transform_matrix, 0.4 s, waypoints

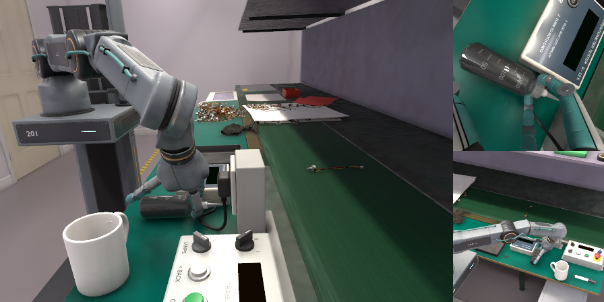R 478 452 33, -46 0 -89, 0 100 0, 95, tips 0 -119 120, 23 13 152, -19 11 151. Camera 1026 546 321, -95 -2 -31, -1 100 -4
matrix: -0.890 -0.001 -0.456 0.478 0.000 1.000 -0.002 0.452 0.456 -0.002 -0.890 0.033; gripper: 0.095; thumb: 0.000 -0.119 0.120; index: 0.023 0.013 0.152; middle: -0.019 0.011 0.151

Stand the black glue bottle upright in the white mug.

matrix: -0.977 0.003 -0.212 0.487 -0.005 0.999 0.035 0.415 0.212 0.035 -0.977 0.095; gripper: 0.079; index: 0.016 0.011 0.150; middle: -0.013 0.009 0.150
